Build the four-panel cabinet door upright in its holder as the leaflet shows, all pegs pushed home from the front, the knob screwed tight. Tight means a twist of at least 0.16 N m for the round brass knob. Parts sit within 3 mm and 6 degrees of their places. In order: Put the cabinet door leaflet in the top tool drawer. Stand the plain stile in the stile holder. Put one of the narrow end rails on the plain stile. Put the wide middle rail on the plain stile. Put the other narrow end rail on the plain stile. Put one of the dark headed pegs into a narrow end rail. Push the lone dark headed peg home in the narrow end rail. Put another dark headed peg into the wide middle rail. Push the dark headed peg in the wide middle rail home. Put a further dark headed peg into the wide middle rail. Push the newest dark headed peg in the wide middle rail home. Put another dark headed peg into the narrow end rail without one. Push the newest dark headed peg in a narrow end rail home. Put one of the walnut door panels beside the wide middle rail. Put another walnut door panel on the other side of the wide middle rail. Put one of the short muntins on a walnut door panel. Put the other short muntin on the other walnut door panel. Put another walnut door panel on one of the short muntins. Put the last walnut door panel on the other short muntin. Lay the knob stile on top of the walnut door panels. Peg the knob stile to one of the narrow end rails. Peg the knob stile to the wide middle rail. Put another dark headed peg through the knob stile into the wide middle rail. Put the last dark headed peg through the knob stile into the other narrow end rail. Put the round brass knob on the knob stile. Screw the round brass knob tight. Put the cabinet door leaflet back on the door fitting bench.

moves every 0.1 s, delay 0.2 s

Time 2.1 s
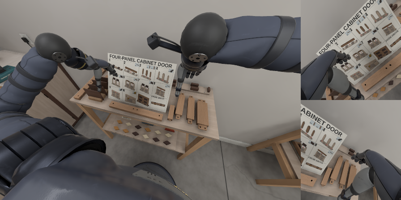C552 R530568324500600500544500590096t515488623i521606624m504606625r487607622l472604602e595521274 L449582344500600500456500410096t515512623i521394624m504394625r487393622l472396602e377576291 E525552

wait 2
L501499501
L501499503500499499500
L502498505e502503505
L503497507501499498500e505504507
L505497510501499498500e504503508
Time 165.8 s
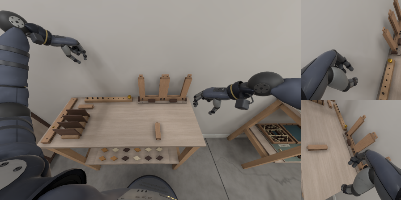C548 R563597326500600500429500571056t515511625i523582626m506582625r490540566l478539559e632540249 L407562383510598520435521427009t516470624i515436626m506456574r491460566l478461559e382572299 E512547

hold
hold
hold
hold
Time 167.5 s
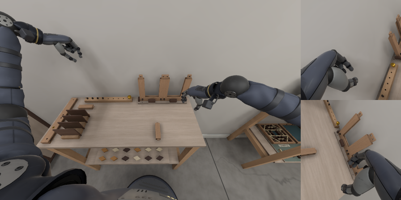C548 R551602337506599510440496580056t515511625i523582626m506582625r490540566l478539559e626561264 L404560383516597521441526424009t516470624i515436626m506456574r491460566l478461559e381572297 E512547

R500497515507515507500e489534501
R503497513506515507500e490529500
R505498510504514507500e491527498
R505498508503511506500e493521498
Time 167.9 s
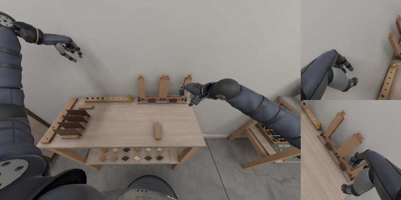C548 R548601345500598519460482590056t515511625i523582626m506582625r490540566l478539559e621577266 L404560383516597521441526424009t516470624i515436626m506456574r491460566l478461559e381572297 E512547

R505499505502508504500e495514498
R503500502501504502500
R501500501
hold
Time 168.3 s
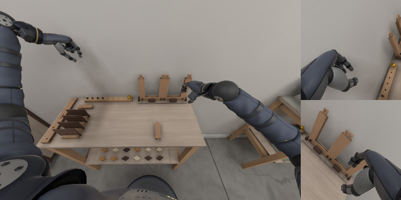C548 R550600349494597524478475594056t515511625i523582626m506582625r490540566l478539559e618585266 L404560383516597521441526424009t516470624i515436626m506456574r491460566l478461559e381572298 E512547

hold
L499499498
L500494492
L500490486
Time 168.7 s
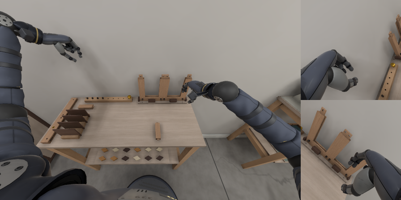C548 R551600350494597525479474594056t515511625i523582626m506582625r490540566l478539559e618586266 L404560382516597521441526424009t516470624i515436626m506456574r491460566l478461559e381572298 E512547

L500492489
L501497496
hold
hold
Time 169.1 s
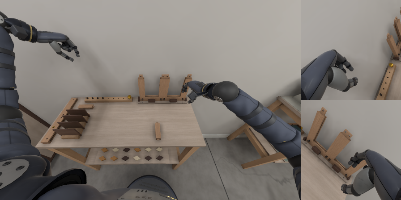C548 R550600350494597525479474594056t515511625i523582626m506582625r490540566l478539559e618586266 L404557379516596521441526424009t516470624i515436626m506456574r491460566l478461559e379571296 E512547

hold
hold
hold
L500500499
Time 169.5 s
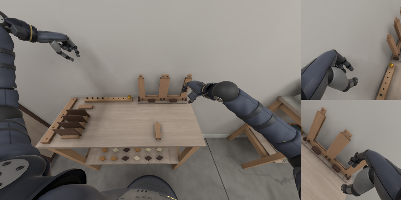C548 R551600349494597525479474594056t515511625i523582626m506582625r490540566l478539559e618586265 L404557379516597521441526424009t516470624i515436626m506456574r491460566l478461559e379571295 E512547

hold
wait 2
Lt499502500i500498500
Lt499510502i500487502m500499509
Lt499524502i502474502m499491531
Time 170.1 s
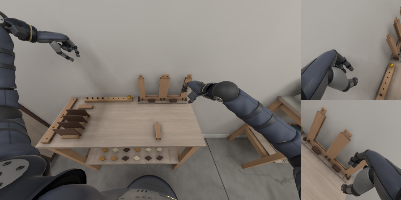C548 R551600349494597525479474594056t515511625i523582626m506582625r490540566l478539559e618586266 L404557378516597521441526424010t515471624i515436626m506456574r491460566l478461559e379571295 E512547

Lt500532500i505468500m498463547
Lt501531497i507473497m500442539
Li506484496m501456519
Lm502474502
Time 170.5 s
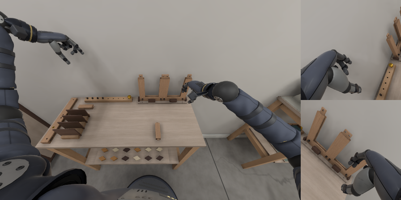C548 R551600349494597525479474594056t515511625i523582626m506582625r490540566l478539559e618586266 L404557378516597521441526424063t515498626i519405627m504435617r491460566l478461559e379571295 E512547

Lm501488499
Li501496499
hold
hold
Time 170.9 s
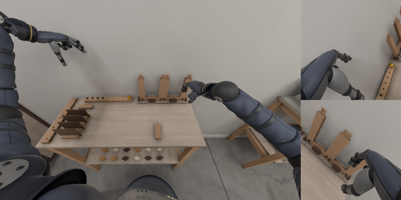C548 R551600349494597525479474594056t515511625i523582626m506582625r490540566l478539559e618586266 L404557378516597521441526424096t515512623i523398626m506395626r491460566l478461559e379571295 E512547

hold
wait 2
R499506494499497499500 L496511493499497500500t500488501i500509501m500509500
R498512489497492498500 L492524487499493501500t500484501i500513501m500512500e487514473
R497516484496489497500 L489532481499491501500t500486501i500512500m500511500e493528474
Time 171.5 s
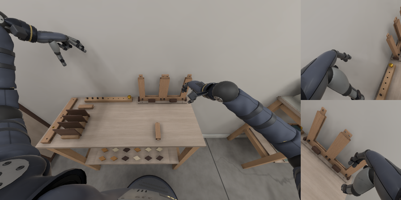C548 R551600349494597525479474594056t515511625i523582626m506582625r490540566l478539559e618586266 L404557378516597521441526424096t515512623i524395625m506393626r491460566l478461559e379571295 E512547

R496518482495488497500 L488536479499490500500t499488500i500510500m500511500e505543481
R496523479494485497500 L487543478498488500500t499487500i500511500m500512500e510548478
R494530475492481496500 L484549475498486501500t500487500i500511500m500512500e511548469
R494532472491479496500 L482553471497485501500t500489500i500511500m500512500e513547463
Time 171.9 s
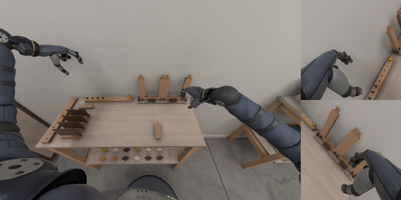C548 R549606343495598519465481592056t515511625i523582626m506582625r490540566l478539559e620586262 L400570371513597521451525417071t515495625i524410626m506407626r491460566l478461559e377583286 E512547

R495528473492481496500 L481554469497485501500t500491500i500511500m500512500
R496523478494485496500 L482554470498485501500t500491500i500512500m500512500
R496518484495489497500 L483555471498485501500t500491500i500512500m500513500
R498512490497493499500 L483554472497486501500t500495500i500506500m500506500
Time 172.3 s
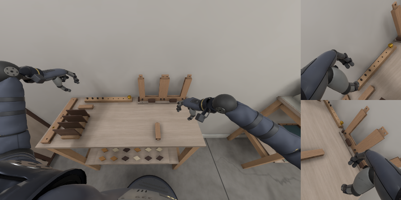C548 R547620331498600505439494579056t515511625i523582626m506582625r490540566l478539559e622586257 L391592359507597521470522407041t515480625i524425626m506423626r491460566l478461559e382604270 E512547

R499505496499496500500 L483552472497486501500t500496500i500505500m500506500e535533469
R501501499 L486546475498487500500t500498499i500503499m500502499e537530477
L490536482498490500500t501492498i500506499m500505498r500500499l501500499e527520481
L493523489499494501500t500498499i500501499m500502499r499500500l501500500
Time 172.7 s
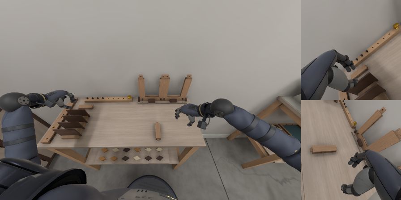C548 R546625326500600501429499571056t515511625i523582626m506582625r490540566l478539559e622587256 L383616347502598519491519402023t515472625i524435626m506434626r491460566l478461559e395620253 E512547

L497510495t501494498i500503499m500503499r500500499l500500499
Lt501491498i499504499m500505499r500500497l500500497
L500500500499500500500t501491498
Lt499506502i500496501m500497501r500500502l500500502
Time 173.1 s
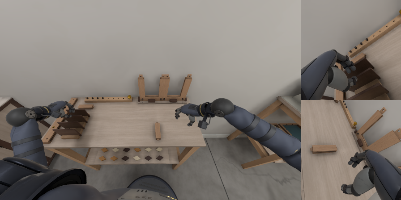C548 R546625326500600501429499571056t515511625i523582626m506582625r490540566l478539559e622587256 L380626341500598518501518402011t516466623i524440624m506439624r490460565l479461558e403625247 E512547

Lt499509503r500500502l500500502
Lr500500502
Lr500500501l500500501
L501500501
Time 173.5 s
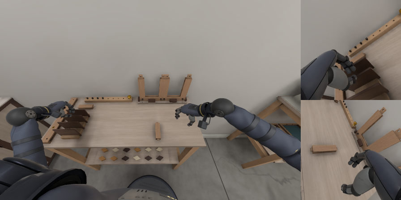C548 R546625326500600501429499571056t515511625i523582626m506582625r490540566l478539559e622587256 L380626341500598518501518402013t515467624i523439625m506438624r490460565l479461559e403625247 E512547

hold
hold
hold
L499510499501500500500
L498521499502500500500
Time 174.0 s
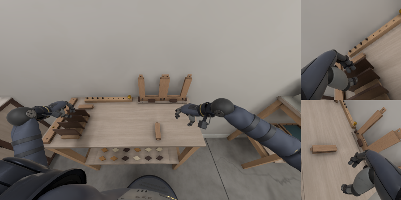C548 R546625326500600501429499571056t515511625i523582626m506582625r490540566l478539559e622587256 L380626341500598518501518402017t515469625i523437625m506437625r490460566l478461559e403625247 E512547

L498524499502500500500
L499520500
L500512500
hold
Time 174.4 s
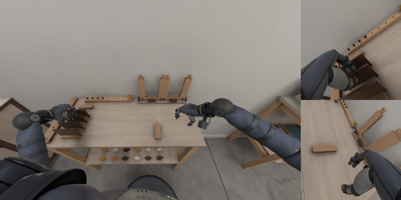C548 R546625326500600501429499571056t515511625i523582626m506582625r490540566l478539559e622587256 L379633341500598520501520402017t515469625i523437625m506437625r490460566l478461559e406627244 E512547

hold
hold
Lt500494499i500504500m500504500
hold
Lt500494500i500504500m500504500
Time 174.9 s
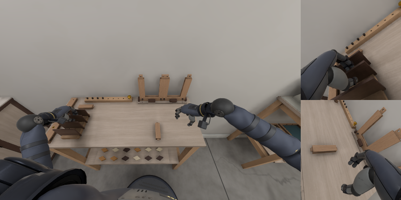C548 R546625326500600501429499571056t515511625i523582626m506582625r490540566l478539559e622587256 L379636341500598520501520402017t515469625i523437625m506437625r490460566l478461559e408628244 E512547

Li500504500m500504500
Lt500497500i500504500m500504500
Lt500496500i500505500m500504500
Lt499500500i500505500m500502500
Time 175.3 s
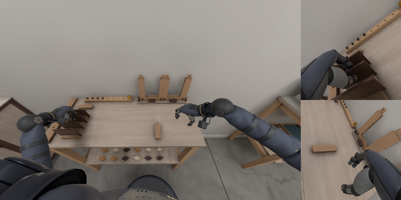C548 R546625326500600501429499571056t515511625i523582626m506582625r490540566l478539559e622587256 L379636341500598520501520402005t515463624i523443625m506443625r490460566l478461559e408628244 E512547

Lt500497499i500501499m500501499
Lt501492497i499502498m500502498r500500498l501500498
Lt501491497m500502499r500500497
L500495500i499504499m500503499l501500497
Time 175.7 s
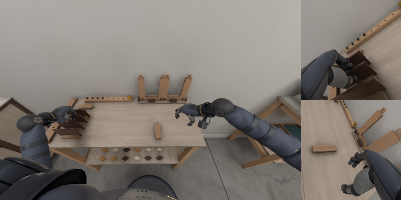C548 R546625326500600501429499571056t515511625i523582626m506582625r490540566l478539559e622587256 L379636341500598520501520402004t515463625i524445625m506444625r490460566l478461559e408628244 E512547

L500486500r500500497
L502480497503503500500r500500497l500500498
L504480492508507498500r500500497l500500498
L507483486514511495500
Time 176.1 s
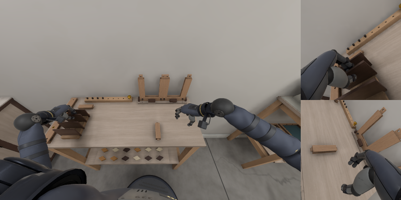C548 R546625326500600501429499571056t515511625i523582626m506582625r490540566l478539559e622587256 L379632341500598520501520402002t515462624i524444626m506444625r490460562l479461556e407628244 E512547

L510486482519515493500r500499498l500499498
L513487482522516492500
L516486484524516491500
L520485487524515489500r499499498l500499499
